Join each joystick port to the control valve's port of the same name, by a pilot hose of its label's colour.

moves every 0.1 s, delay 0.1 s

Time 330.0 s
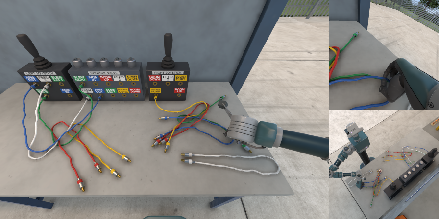C547 R573626331488596524591501541000t518537606i519553608m506545563r490543556l478542551e619557261 E500547

R495507499498500499500
R496505499
hold
hold
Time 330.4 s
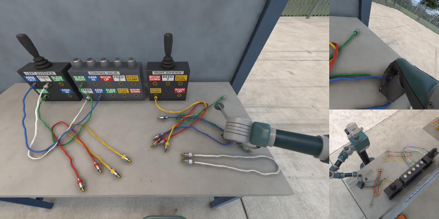C547 R572629331488597522591502541000t518537606i519553608m506545563r490543556l478542551e618558264 E500547

hold
Rt501513494i502488493m500500501r500500501l500500501
Rt499498505i499503504m500500502r500498503l501499503
Rt496481512i496525511m500499506r500498506l501498507
Rt497471511i496533510m500497509r500498509l501498505
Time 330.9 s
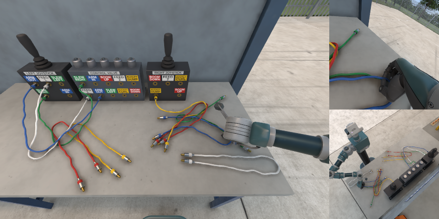C547 R572629331488597522591502541000t518536607i519553609m506545563r490542557l478541552e618558264 E500547

Rt498471508i497532507m500498508l500499503
Rt498474503i498527503m500500506l500500502
Rt497480501i498520501
Rt498485499i499516499
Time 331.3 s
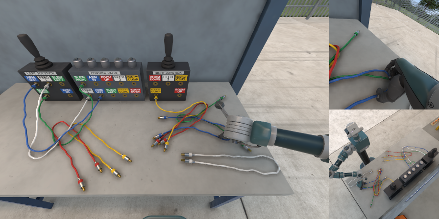C547 R572627332489597523591501541037t516510619i516583619m506542573r490540565l478539557e619558264 E500547

Ri499512499l500500502
Rt497495499i499506500
R499506498t497498500i499502501
Rt497502500i499500501
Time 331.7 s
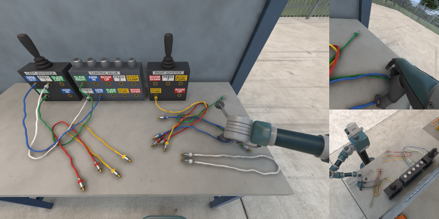C547 R572627332489597523591501541056t515498618i515596619m506543574r490540566l478539559e619558264 E500547

R499505498499500498500t497504500i499498501
R499505498500500494500t497507500i499496501
R502503499501500490500t500509500i500494501
R507501502503501486500t497512499i501493500
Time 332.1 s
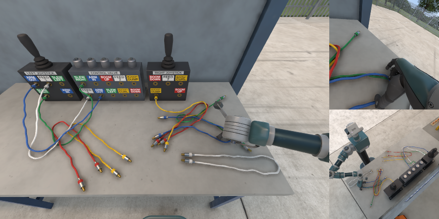C547 R572626332492597523591498541055t515499618i514594620m506543574r490540566l478539560e618558266 E500547

R517496507503501486500
R527487511
R531478513t496504500i500499500
R525471510t499498502i500499500
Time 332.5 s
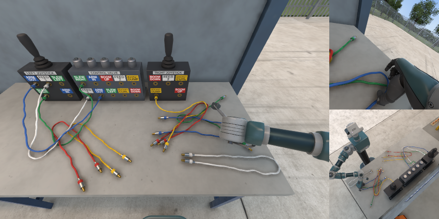C547 R579624334506597525590484540041t513510617i515587620m506543574r490540566l478539560e617558266 E500547

R517473507t502497502
R509481504t504497501
R504489502
R501495500
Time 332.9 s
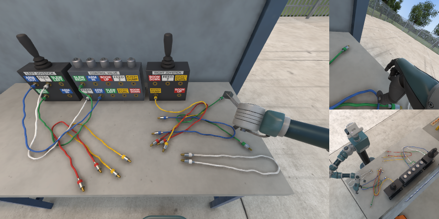C547 R587614338507596526590483540042t513508619i515587620m506543574r490540566l478539560e620555260 E500547

hold
hold
R499500499
B500504500
B500516500
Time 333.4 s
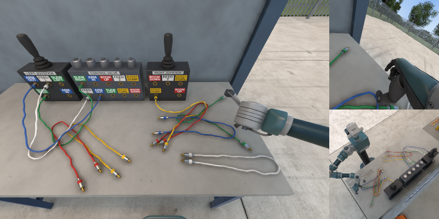C547 R587612338507596526590483540042t515508619i515587620m506543574r490540566l478539560e620554259 E500547

B501532501
B501546501
B501554501
B501555501
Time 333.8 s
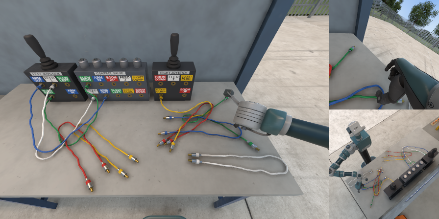C547 R586613338507596526590483540042t515508619i515587620m506543574r490540566l478539560e618554260 E500547

B501549501
B500536500
B500518500
hold
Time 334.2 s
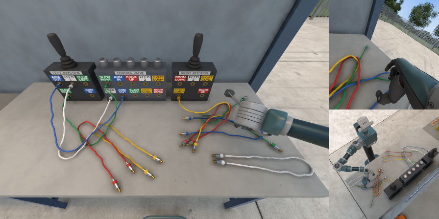C547 R588612338507596526590482540042t515508619i515587620m506543574r490540566l478539560e622554259 E500547

hold
hold
hold
hold
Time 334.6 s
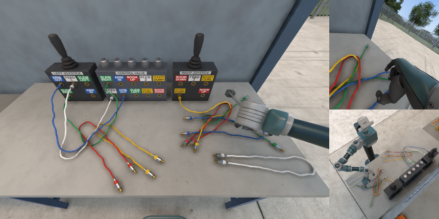C547 R588613338507596526590483540042t515508619i515587620m506543574r490540566l478539560e620554259 E500547

hold
hold
hold
hold
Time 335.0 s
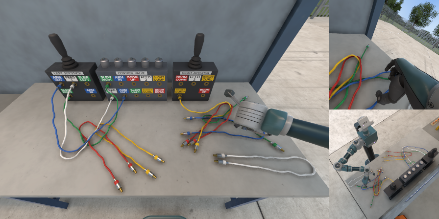C547 R587612338507596526590483540042t515508619i515587620m506543574r490540566l478539560e620554259 E500547

hold
R498498499501502501500t500502496i500497495
R496496498501505501500t501509488i501491488
R494493498502510502500t501512488i501489488
R492491498503514503500t502511492i502489493
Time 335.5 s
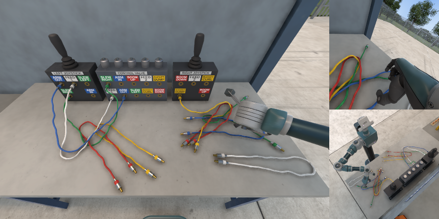C547 R587612338507596526591483537036t515511615i515582615m506543574r490540566l478539560e620554260 E500547

R491490498504519504500t501509497i501490498
R489488497504523504500t502509499i501495500
R487487496506528504500t501507500i501495500
R484487496507531504500t500500499i500497499
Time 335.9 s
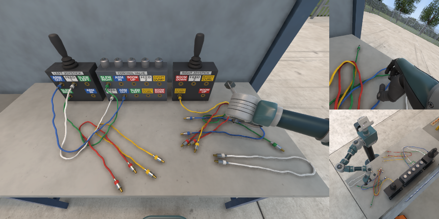C547 R584608337509595529599487511017t517524606i517569608m506543574r490540566l478539560e616554268 E500547

R483489497506533503500t500506497i502487495m500500498r500500498l501500498
R483489497506534502500t500499500i500498500m499500500r500500501l501500500e472451536
R484489497506536500500t500501501m500500501r500500501e470453532
R483493497505538500500m500500501e468469530
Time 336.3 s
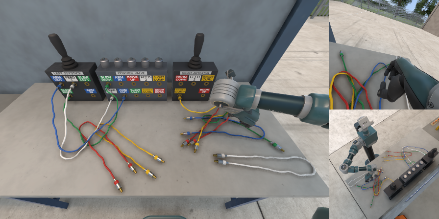C547 R577603336519593532593493465007t517529605i518561605m506543573r490540565l479539559e607544282 E500547

R482496498504538500500e469479527
R481498498503538500500e471488524
R481499498503538499500e473492521
R482499499502538499500e473489518
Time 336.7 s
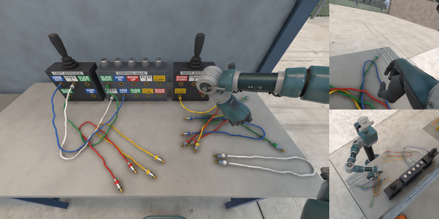C547 R571601335534591523561497421011t517528606i517565607m506543574r490540566l479539560e594534294 E500547

R483499499502538499500e477492515
R483499500502539499500e484502512
R484500499501538498500e491508508
R485500499501538498500
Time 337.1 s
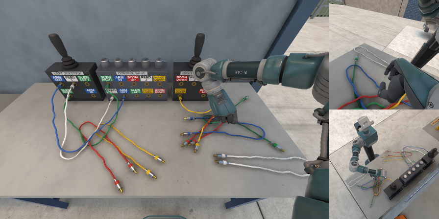C547 R565601334544590504510499400011t517528606i517565607m506543574r490540566l479539560e585531300 E500547

R484500499501538498500
R484500499501538499500
R484500499501538499500
R485499498500538499500
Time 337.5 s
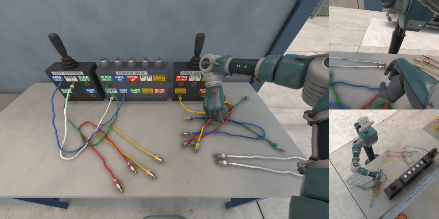C547 R558601334542589480456500410011t517528606i517565607m506543574r490540566l479539560e584535302 E500547

R484499497500538499500
R482500496500538499500
R481503494500538499500
R481508492500538500500
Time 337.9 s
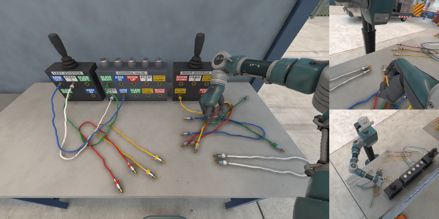C547 R551601332526588461415501447011t517528606i517565607m506543574r490540566l479539560e590537298 E500547

R482515490500537500500
R482521489501536500500
R483524489501531500500
R485525489501525500500e520517480
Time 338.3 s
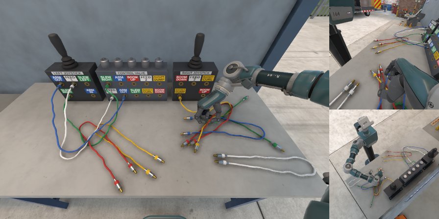C547 R542607329502588452400502498011t517528606i517565607m506543574r490540566l479539560e602539288 E500547

R488522491501517500500e514516486
R492515493500511500500e509510490
R495507496
hold
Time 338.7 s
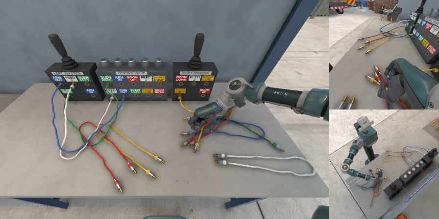C547 R537616326489588454403502526011t517528606i517565607m506543574r490540566l479539560e607544282 E500547

R499500499501500500500
hold
hold
R497501492
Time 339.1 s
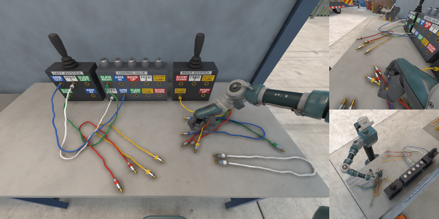C547 R537617326488588454404502527011t517528606i517565607m506543574r490540566l479539560e608544281 E500547

R494503484
R492507475500502500500
R492512471500503500500
R492518471500503500500e510512486
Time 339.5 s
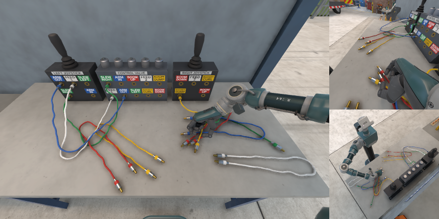C547 R535618320488588454404501528011t517528606i517565607m506543574r490540566l479539560e610545278 E500547

R493521474500503500500e509515487
R495521482
R497517491
R499510501500501500500
